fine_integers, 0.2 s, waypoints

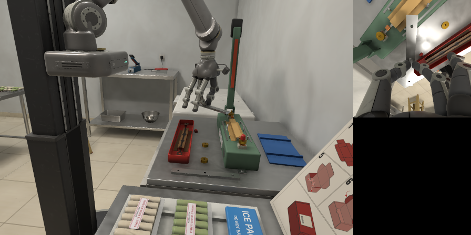R 503 124 143, 3 4 -100, -68 -73 -5, 1, tips 0 -15 176, 30 95 176, 0 9 178, -30 95 177. Base. Camera 471 -794 366, -10 94 -32, 99 11 3
50330,12372,14254,-28727,11380,-265,60,0,-1516,17613,3034,9486,17598,0,874,17806,-3034,9455,17654,0,0,0

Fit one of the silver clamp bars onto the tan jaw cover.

51891,6485,14242,-25473,17580,-439,0,0,2089,15418,3034,9486,17595,0,-4002,13931,-3034,9497,17647,-12,0,2
